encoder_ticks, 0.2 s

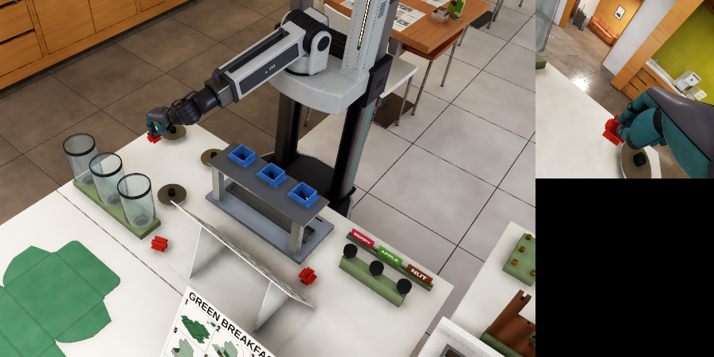R joints 11 76 31 -54 -69 92, 560 -253 862, 2 -25 -97, 6 -97 25, 0, tips 15 44 121, 24 57 122, 7 57 123, -8 28 66, -17 30 57. Torso joints 654. Base. Camera 1374 851 2067, -55 -40 -73, -63 77 6
2177,2909,31,1439,1259,3099,0,15,44,121,24,57,122,7,57,123,-8,28,66,-17,30,57,654,0,0,2048

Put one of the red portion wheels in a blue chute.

2131,2952,23,1464,1194,3092,0,16,56,116,23,51,120,5,50,119,-8,29,63,-17,31,57,654,0,0,2048
